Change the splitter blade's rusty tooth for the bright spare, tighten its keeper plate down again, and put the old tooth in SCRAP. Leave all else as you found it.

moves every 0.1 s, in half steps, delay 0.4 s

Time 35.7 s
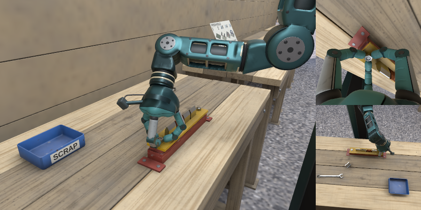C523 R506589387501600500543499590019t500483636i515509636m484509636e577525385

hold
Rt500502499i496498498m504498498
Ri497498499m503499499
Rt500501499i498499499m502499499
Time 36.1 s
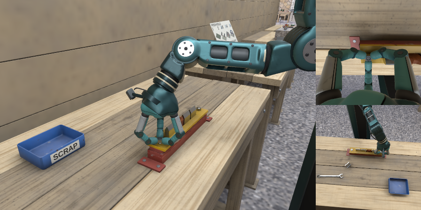C523 R506589387500600500590500544013t500485636i513507635m487508635e587525383

R500500500502494499500t500500499i499499499m501500499
R502500499501458497500i499500499
R502500499499416498500t500499500m501500500
R500500500500396500500t500501500
R500500500500392500500t500503499i496498498m502499499
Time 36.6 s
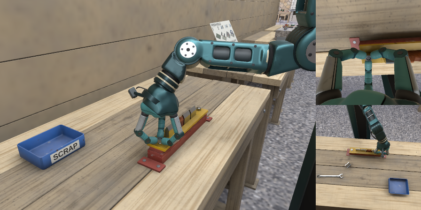C523 R506588387499600500592501540013t500486636i513507636m486508636e587525383

R500500500500392500500i495497497m503498498
R500500500499398498500t500502499i497498498
R500500500499432498500t500500499i499500500m501500500
R500500500499476498500t500499500i501501500m499500500
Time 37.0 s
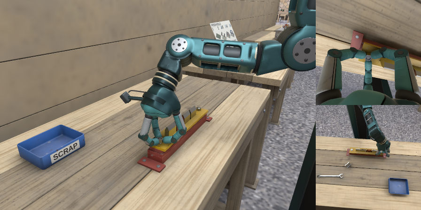C523 R506588387500600501561499579015t500484636i514508636m486508636e581525384

R500500500500534500500t500498500i502501500m498501500
R500500500500582500500t500497500i502501500m498501500
R500500500500604500500t500497500i503502500m497501500
R500500500500608500500t500502501i499499501m501499501
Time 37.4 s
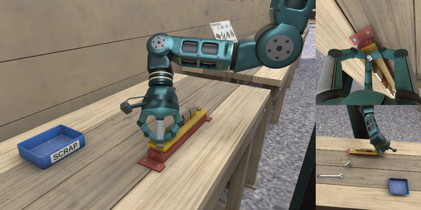C523 R506589387500600500498500600014t500485636i513508636m487508636e569524387

R500500500501608502500t500503499i497498499m502499499
R500500500501600502500t500502500i499499500m501499500
R499498498499568503500t500501499i499499499m501499499
R499498498499524503500t500503499i497498498m503498498
